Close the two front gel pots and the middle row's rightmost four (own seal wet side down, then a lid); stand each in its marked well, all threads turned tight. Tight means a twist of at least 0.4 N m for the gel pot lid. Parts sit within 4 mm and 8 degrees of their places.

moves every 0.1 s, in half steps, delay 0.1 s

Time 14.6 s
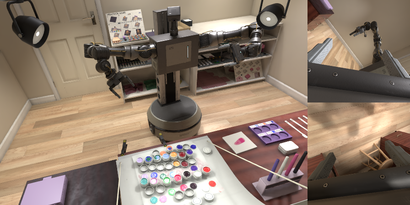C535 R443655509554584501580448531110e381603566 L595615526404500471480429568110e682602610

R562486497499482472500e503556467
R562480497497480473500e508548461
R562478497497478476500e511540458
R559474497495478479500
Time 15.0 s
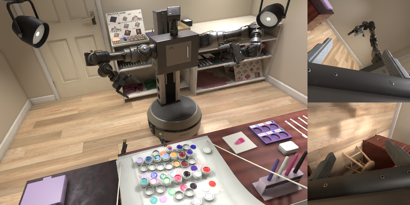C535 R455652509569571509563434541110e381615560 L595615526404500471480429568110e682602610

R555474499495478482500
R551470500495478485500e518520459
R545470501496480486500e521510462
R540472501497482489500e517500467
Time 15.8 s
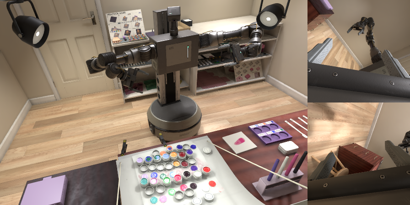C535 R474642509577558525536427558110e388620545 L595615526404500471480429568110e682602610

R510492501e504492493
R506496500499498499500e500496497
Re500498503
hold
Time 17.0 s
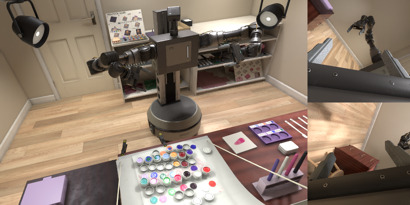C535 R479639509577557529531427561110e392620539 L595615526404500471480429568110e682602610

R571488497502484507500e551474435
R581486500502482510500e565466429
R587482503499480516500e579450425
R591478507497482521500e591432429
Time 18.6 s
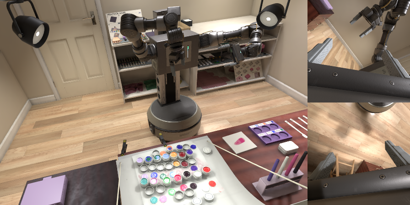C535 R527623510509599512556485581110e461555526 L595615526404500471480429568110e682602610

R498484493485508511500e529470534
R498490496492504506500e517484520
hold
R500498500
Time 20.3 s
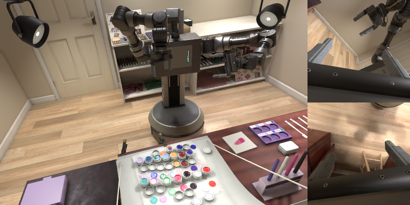C535 R498620494500600500580500560110e449548534 L569615493400500498498429570110e676602556

R499498501 L499498501 B539497419
R497502500500502500500 B539497421
B538497424
L499500501 B536497427
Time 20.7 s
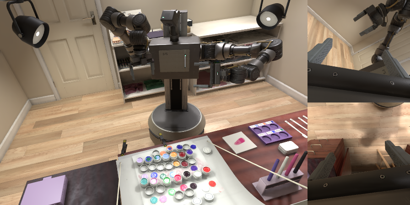C535 R470620488500600500592500538110e432548538 L539615470402500521515429569110e658602507

B534498432
B531498439
B527498446
R501498501 L501498501 B522498454
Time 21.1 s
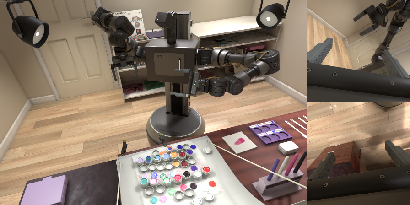C535 R447620488500600500598500519110e419548545 L510615457409500540528429565110e633602468

L503498503 B517499466
R504498501 B511499477
B505499489
R503498500500498500500 L504498501 B503499499
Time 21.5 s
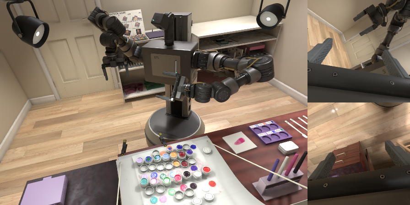C535 R436620490500600500599500510110e412548550 L496615453413500549534429562110e617602450

B507499511
R501500499 L501500499 B513500524
L500502494500498500500 B520500538
L504502496 B526500549
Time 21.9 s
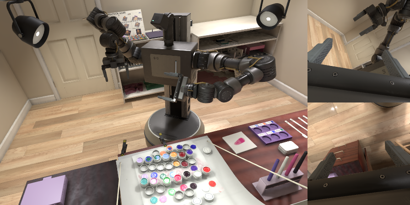C535 R438620483501600500599499515110e412548544 L500614449411500545531429563110e619602450

R503500497 B532501560
B535502570
B539503578
B541503580
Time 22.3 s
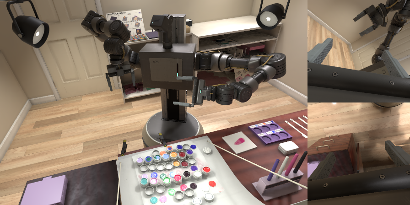C535 R450620456501600500595499532110e414548515 L517615434404500528520429568110e634602455

B544503582
L500500500 B544503582
B542504581
B541504578
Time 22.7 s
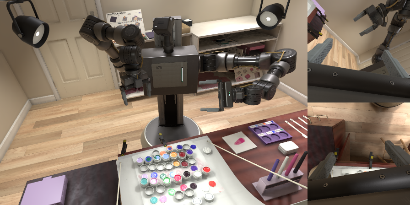C535 R473620426500600501585499553110e424548475 L544615419400500505504429571110e652602467

B538503571
B533503560
B528502552
B523502541
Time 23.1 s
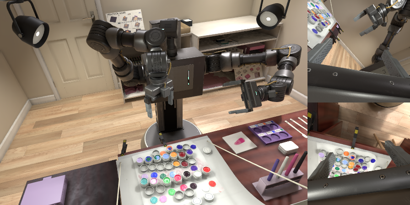C535 R499620405500600501573499569110e442548441 L569615413401500485489429570110e666602481

R499498501 B517501528
L497498500 B510501516
R494498503 L494498500
hold
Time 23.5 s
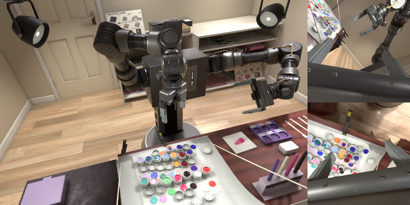C535 R509620398500600501567500574110e452548427 L579615411403500478484429569110e671602488

hold
hold
hold
hold
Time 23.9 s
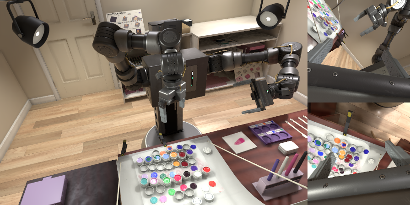C535 R509620398500600500567500574110e451548427 L578615411403500478484429569110e671602488

hold
R505504483500500500460e513496504 L502504477500500500460 B500500500
R510508466500500500460e526494504 L503508455500500500460
R510510453500500500460e531500498 L504510445500500500460
R510512453500498500460 L503510449500498500460
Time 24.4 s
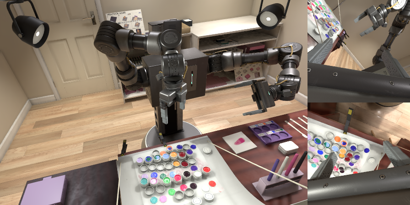C535 R510620395500600500567500574096e454547428 L579615407403500478484429569103e670602484

R510510453499498499460 L504506457500498500460
R512510454497500500466 L501504466500498500464
R511508458 L502504480
R510508468500500500500
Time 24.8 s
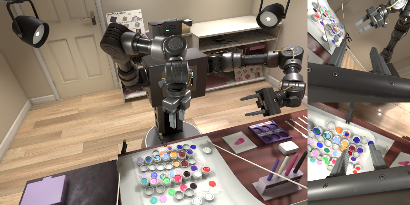C535 R512623384500600500567500574033e462550425 L579617397403500477484429569039e667604477

R503504481
hold
hold
R500498500
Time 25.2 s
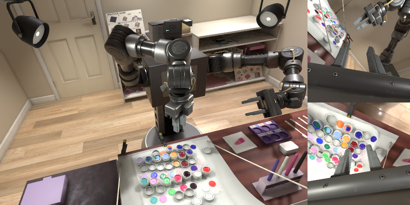C535 R513624381500600500567499575033e464551424 L579617397403500477483429569038e667604477

hold
R500516500
R499550501500498500500
R497576503
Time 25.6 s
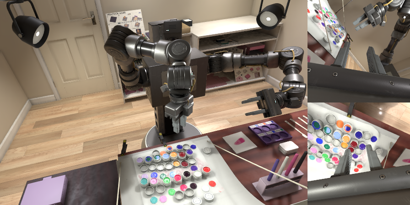C535 R513626381500600500567500575033e463551423 L580617397403500477483429569038e667604477

R496582504500498500500e480532466
R499572504
R499558504500498500500
R499540501
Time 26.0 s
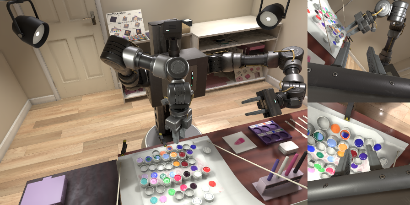C535 R513641382500600500566500576033e460557416 L580617397403500477483429569038e667604477

R499518499
hold
R500498500
hold
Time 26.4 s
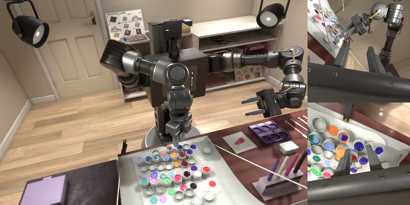C535 R513645382500600500565500576033e459560414 L580617397403500477483429569038e667604477

R500504500
R500518500
R500534500
R500538500
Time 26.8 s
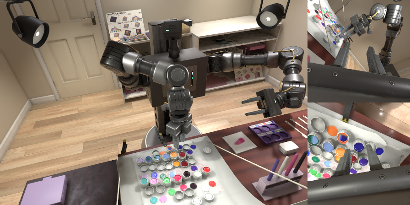C535 R513647382500600500565500576033e459561413 L580617397403500477483429569038e667604477

R500530500
R501516501
hold
R500500500
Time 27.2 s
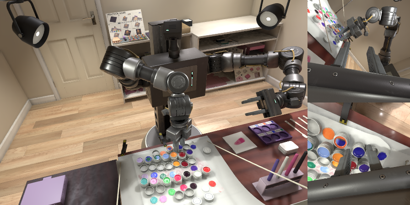C535 R513652382500600500565500576033e459565410 L580617397403500477483429569038e667604477

R500498500500500500490
hold
hold
hold
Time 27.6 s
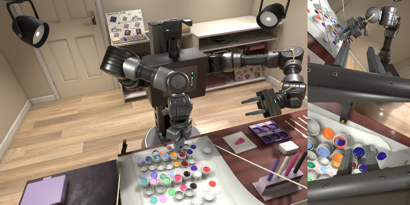C535 R513652382500600500565500576026e459565410 L580617397403500477483429569038e667604477

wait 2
R500492500
R500482500
R500468500
R499458501e501474523
R499448501
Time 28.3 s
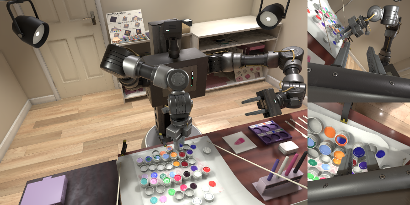C535 R513649382500600500565500576026e459563412 L580617397403500477483429569038e667604477

R504444501
R523450507500496500500
R546464518500490500500
R566480525500478500500
